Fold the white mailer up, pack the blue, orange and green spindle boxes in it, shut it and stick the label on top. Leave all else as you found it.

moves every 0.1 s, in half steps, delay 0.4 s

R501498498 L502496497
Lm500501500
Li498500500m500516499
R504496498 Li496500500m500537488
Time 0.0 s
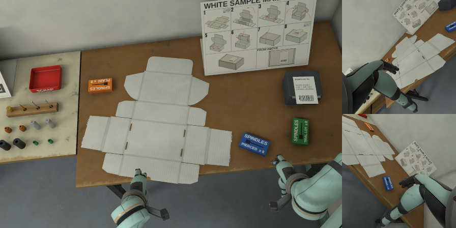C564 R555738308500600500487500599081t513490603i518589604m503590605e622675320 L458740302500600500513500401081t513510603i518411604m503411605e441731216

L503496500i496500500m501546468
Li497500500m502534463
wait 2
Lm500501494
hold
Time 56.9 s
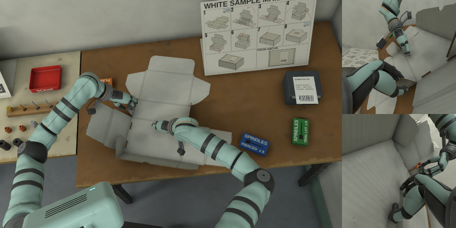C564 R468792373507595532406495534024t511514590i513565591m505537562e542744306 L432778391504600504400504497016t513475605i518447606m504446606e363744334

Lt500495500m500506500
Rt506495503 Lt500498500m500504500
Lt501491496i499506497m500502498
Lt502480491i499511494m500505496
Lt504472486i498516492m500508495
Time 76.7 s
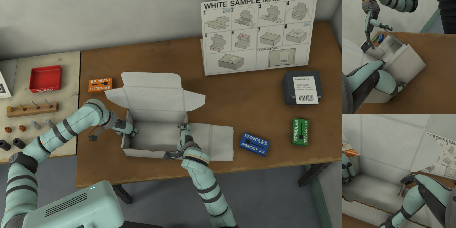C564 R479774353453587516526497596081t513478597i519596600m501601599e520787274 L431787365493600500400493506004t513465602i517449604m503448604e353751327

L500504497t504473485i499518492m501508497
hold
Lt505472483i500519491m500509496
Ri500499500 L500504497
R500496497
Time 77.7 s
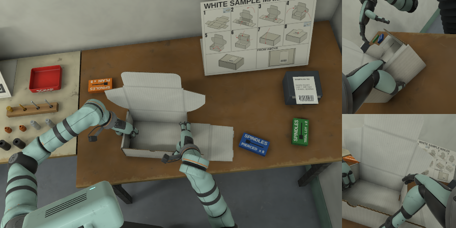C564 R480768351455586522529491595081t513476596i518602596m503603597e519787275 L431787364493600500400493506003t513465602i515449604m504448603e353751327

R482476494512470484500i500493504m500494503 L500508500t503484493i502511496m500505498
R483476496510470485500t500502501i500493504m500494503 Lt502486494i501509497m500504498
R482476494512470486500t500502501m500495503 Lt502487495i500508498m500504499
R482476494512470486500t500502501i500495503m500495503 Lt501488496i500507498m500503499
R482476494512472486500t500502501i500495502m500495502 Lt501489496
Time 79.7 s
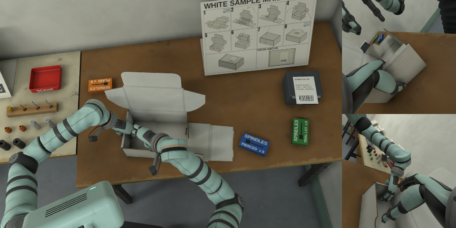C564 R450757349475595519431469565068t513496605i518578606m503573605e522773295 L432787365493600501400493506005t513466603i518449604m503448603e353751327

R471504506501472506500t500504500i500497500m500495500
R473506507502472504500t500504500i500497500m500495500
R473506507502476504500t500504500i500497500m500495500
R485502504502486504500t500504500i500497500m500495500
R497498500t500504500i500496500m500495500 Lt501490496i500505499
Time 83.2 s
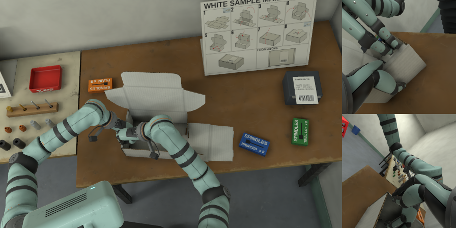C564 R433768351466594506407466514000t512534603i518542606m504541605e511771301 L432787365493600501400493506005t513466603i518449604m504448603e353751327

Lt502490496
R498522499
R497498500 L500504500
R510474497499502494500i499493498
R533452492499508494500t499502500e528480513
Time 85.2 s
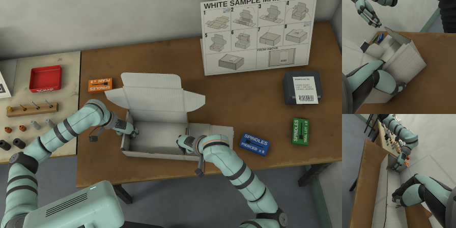C564 R489766341494600504423493563000t512535604i518542605m504541605e551762282 L432788365493600501400493506005t514467603i518450604m504449602e353751327

hold
Rt500503499
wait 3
Rt499501500i500502501
Rt499491502i502515504m501496494
Rt499476503i500531503m501490479
Rt497461500i499539500m501494466
Rt501465497i496535496m501500469
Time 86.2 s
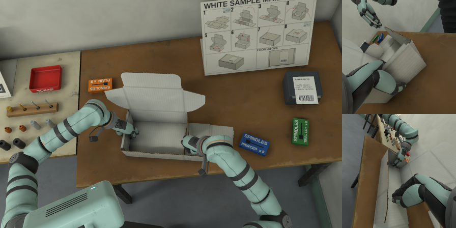C564 R491766341496600503424495564000t512534604i518540605m504540605e553761280 L432788365493600501400493506005t514467603i518450604m504449602e353751327

Rt501477496
Rt502489497i496510496
Rt501496499m500502497
hold
Rt501500500
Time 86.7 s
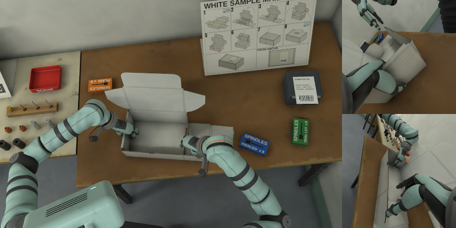C564 R491766341496600503424495564044t510499606i517579607m505532571e553761280 L432788365493600501400493506005t514467603i518450604m504449602e353751327

Ri501503499m500502509
Ri503503499m499512528
Ri504503499m498537539
Rm499548530
Rm500541512
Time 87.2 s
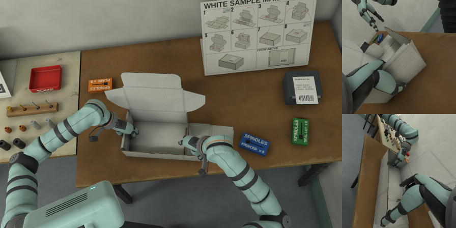C564 R491766341496600503424495564059t512489603i513586605m505536564e553761280 L432788365493600501400493506005t514467603i518450604m504449602e353751327

hold
Rm500508499
Rm500503500
R496496499t500509501i500498500m500495500
R488488499503496502500t500510501i500497500m500495500
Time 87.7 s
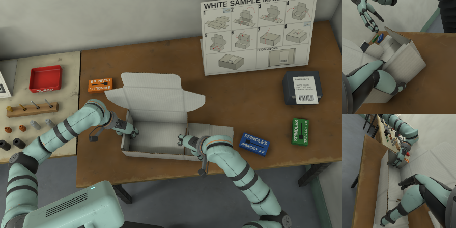C564 R491766341496600503424495564081t513489603i517585605m504585606e553761280 L432788365493600501400493506005t514467603i518450604m504449602e353751327

R482482497504494505500t500508501i501498500m500495500
R480480498504494505500t500506500i501501499m500495500
R480478498505492506500t500506500i500503498m500495500
R481478499505492506500t500506500i500504498m500495500
R481480499504494505500t500506500i500508498m500495500
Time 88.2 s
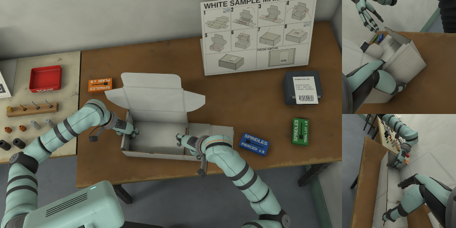C564 R490765341495600505422493563072t513498604i517580607m504585605e553761281 L432788365493600501400493506005t514467603i518450604m504449602e353751327

R480482498504494505500t500506500m500495500
R478482499504492505500t500505500m500495500
R474484501503492507500t500505500i500503499m500495500e480510515
R468488504503490507500t500504500m500495500
R459494505504490505500t500504500m500495500
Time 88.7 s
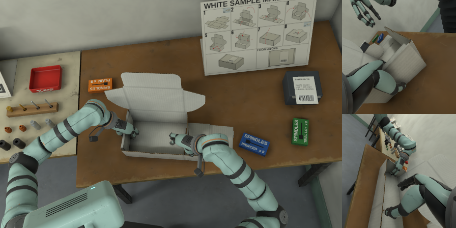C564 R484759341489599508419486557061t513507604i518584606m504576605e551761284 L432788365493600501400493506005t514467603i518450604m504449602e353751327

R455498508504490505500t500503500m500495500
R454498509504490505500t500503500m500495500
R454496509504490505500t500503500m500495500
R455498508504488505500m500495500e462514522 Lt503489497
R455498508502488504500t500502500m500495500e458514521
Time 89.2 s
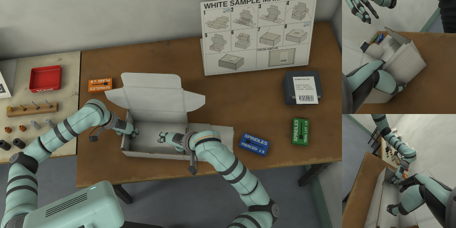C564 R475757342483598510415481549053t513513604i518586605m504569605e546762289 L432788365493600501400493506005t514467603i518450604m504449602e353751327

R454498509501490506500t500502500m500495500e461510521
R454498509503490507500t500502500m500495500
R455500508504490505500t500502500m500495500
R458502507504490505500t500503500m500495500
R458504507502488504500m500495500
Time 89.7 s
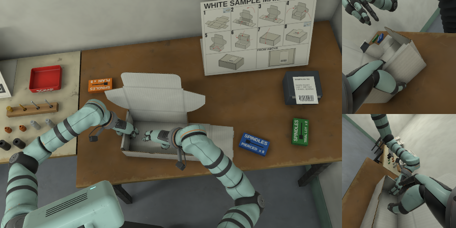C564 R462757345478597510411476540045t513516604i518586605m504562605e537765295 L432788365493600501400493506005t514467604i518450604m504449602e353751327

R458504507502488504500t500503500m500495500
R461506507502488504500t500503500m500495500e461508509
R461506507502488504500m499495500e460510508
R461506507501488506500t500503500m499495500
R461506507501488506500t500503500m500495500
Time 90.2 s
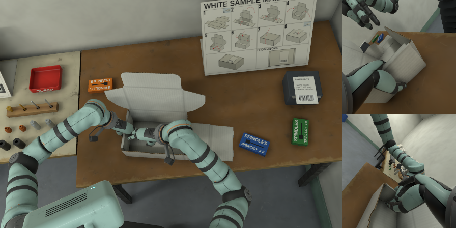C564 R450758348473596509409471529038t513519604i518586605m504554605e527767300 L432788365493600501400493506005t514467604i518450604m504449602e353751327

R461506507502488504500t500503500m500495500
R465504504502490504500t500503500m500495500
R480502500t500503500
R496498499
Rt500503500
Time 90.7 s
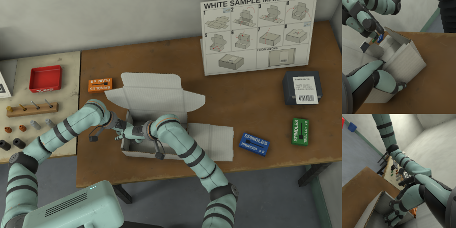C564 R439761350468594506407467518030t513523604i518586605m503546605e517768302 L432788365493600501400493506005t514467604i518450604m504449602e353751327

Rt499503500
Rt499503500
Rt500503500
Rt500504500
hold
Rt500504500 Lt502489496i500504499m499504499
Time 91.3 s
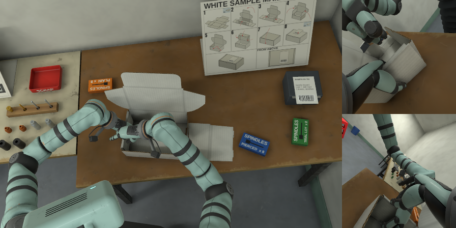C564 R435762351466594506407466515023t513528604i518586605m503542605e514768303 L432788365493600501400493506005t514467604i518450604m504449602e353751327

Rt500504500
Rt500504500
Rt500505498i500497501m500498499
R501498498t500501500i500499500m500499500
R500502500t500501500i500497500
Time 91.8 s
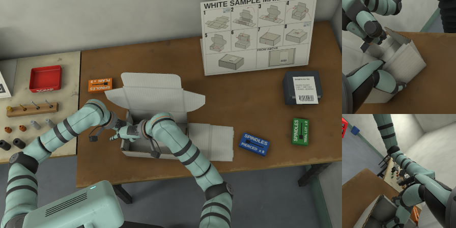C564 R435762351466594506407466515018t513533605i518586605m503542605e514768303 L432788365493600501400493506005t514467604i518449604m504449603e353751327

R498504499
R497504498i500501499
R498502499
R500500500i500503498m500500499
Rt500504499i500504499m500498499
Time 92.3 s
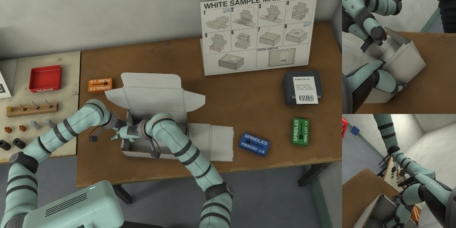C564 R435762351466594506407466515013t513536605i517581607m503542606e514768303 L432788365493600501400493506005t514467604i518449604m503449603e353751327

Rt502518492i500495501m501494496
Rt499500500i501504498m501500500
R498500499t499496501i501504498
R494512498i500505498m500502501
R491522499i500504498
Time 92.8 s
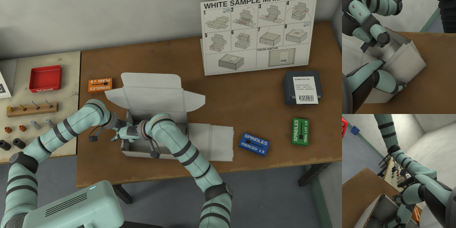C564 R434763351466594506407466515010t513538604i517580607m503541605e513769303 L432788365493600501400493506005t514467604i518449604m503449603e353751327

R493520500i500504498 Lt501489495i499504499
R498516499i500504498
R501518498t499500500i500505499m500501500
R504520498i500505499e492512487
R504524498t499502499i500502500m500500501e492514487
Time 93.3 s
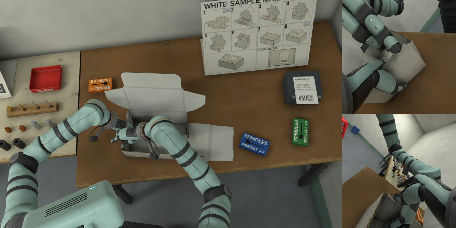C564 R433767351466594506407466515007t514540603i517579607m504540604e512770302 L432788365493600501400493506005t514467604i518449604m503449603e353751327

R501524498
R500518500t499502499
Rt499503499i500499500m500499500
Rt499503499i500498501
Rt499504498
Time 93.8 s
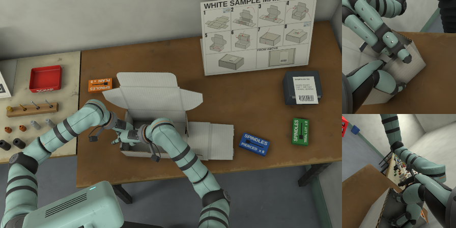C564 R433771351465594506408465515007t514541603i517582606m504539604e511773299 L432788365493600501400493506005t513467603i517449605m503449603e353751327

Rt500505498i500497501
Rt499500500i500502500m500500501
hold
hold
hold
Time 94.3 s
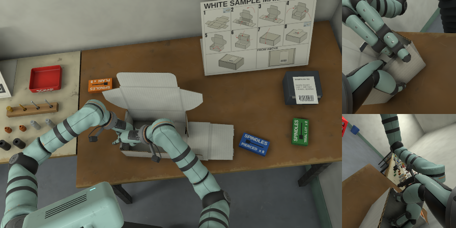C564 R434771351465593507408464515004t514543602i517579607m504539604e511774298 L432788364493600501400493506005t513467603i517449605m503449603e353751327

R499500502t499502499i500501500m500499500
R497484500t499503499i500499500
R497468500t499501499i500501500
R498460496500500497500t499500500i500502500
R499472494498500489500t499500500m500501500
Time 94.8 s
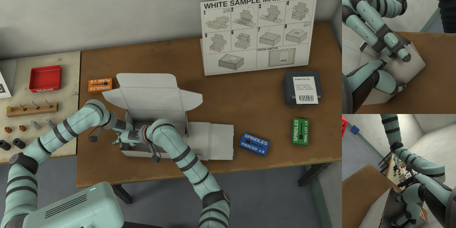C564 R434771351465593507408464515004t514543602i517580607m504539604e511774298 L432788364493600501400493506005t513467603i517449605m503449603e353751327

R500488497497498480500t499502499i500499500m500500499
R498494499496498478500t499503498i500499500
R498494496496498475500t499504498i500499500m500499499e494466530
R499494494496498475500t500504499
R498496496496500478500t499501500i500504499m500499500 Lt501490497m501504498
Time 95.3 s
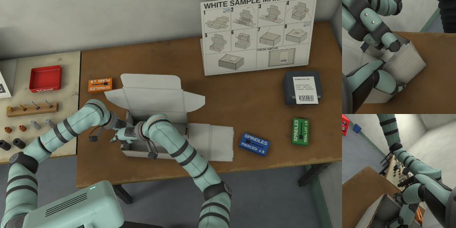C564 R433765351472596505405471515005t514543602i517580607m504539604e512768304 L432788365493600500400493506005t513467603i517449605m503449603e353751327

R500500497499500487500t499501500i500504499
R498504499t500505497i500500499m500497499
R498504499t500506497i500499500
Rt500506497i500499500
Rt500505498i501500500
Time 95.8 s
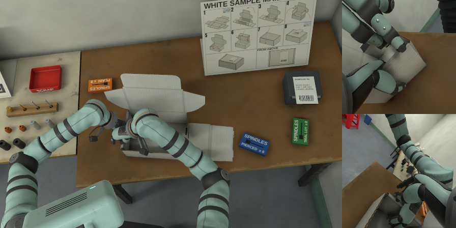C564 R433765350493600501401493514000t514546601i517576608m504539604e511758312 L432788365493600500400493506005t513467603i517449605m504449603e353751327

Rt500504498i500501500m500498499
Rt500504498i500501500
Rt500503498i500499500
Rt498483507i500515497m500506503
Ri500511497
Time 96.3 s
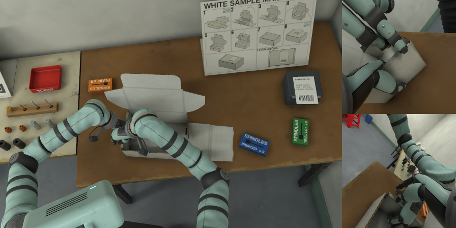C564 R433766350493600502401493514000t515552598i517571608m503537603e511758312 L432788365493600500400493506005t513467604i517449605m504449603e353751327

R501498498
Ri500500499
Ri500497499
R501498498i500496500
Ri500496500
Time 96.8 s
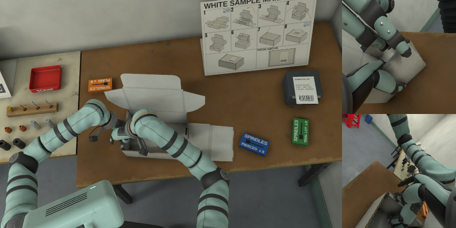C564 R433766350493600502401493514007t514542603i517581606m503540605e511758312 L432788365493600500400493506005t513467604i517449605m504449603e353751327

Ri500495500
hold
Ri500496500
Ri501495500
hold
Ri500495500
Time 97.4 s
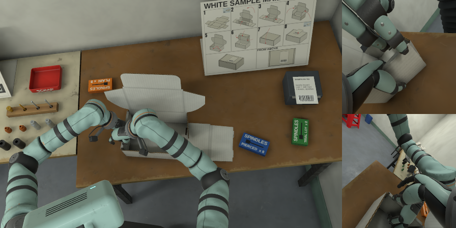C564 R433766350493600502401493514008t514538604i517575605m503541605e511758312 L432788365493600500400493506005t513467604i517449605m504449603e353751327

Ri500495500
Ri500495500
Ri500495500
Rt499498500i500493500m500502500
Rt499487501i500490500m500510501
R502498501498502499500t499481501i500498500m500520502
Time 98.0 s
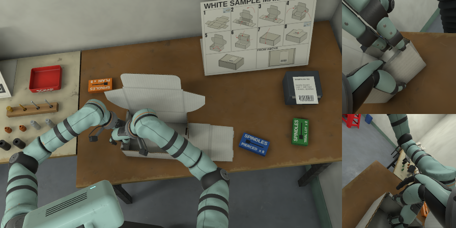C564 R433766350493600502401493514004t514538604i518567605m503541605e511758312 L432788365493600500400493506005t513467604i517449605m504449603e353751327

R500498503t500479500i500507500m500520500
Rt500483500i500510500m500514499
Rm500509499
hold
hold
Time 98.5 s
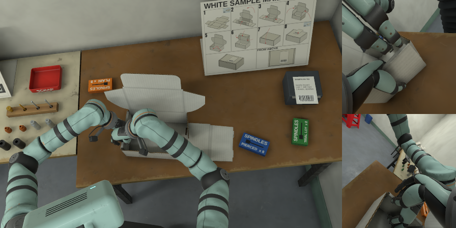C564 R433766350494600501401494515020t513524605i518558605m503555607e511758312 L432788365493600500400493506005t513467604i517449605m504449603e353751327

Rt500509500i500495500m500495500
Rt500508500
Ri500494500m500494500
Rt500506500i500494500m500494500
Rt500506500i500494500m500494500
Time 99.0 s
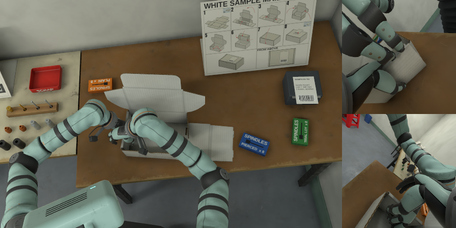C564 R433766350494600501401494515044t513511605i518567606m503567606e511758312 L432788365493600500400493506005t513467604i517449605m504449603e353751327

Rt500506500i500494500m500494500
Rt500506500i500494500m500494500
Rt500506500i500494500m500494500
Rt500506500i500494500m500494500
Rt500507499i500494499m500494499
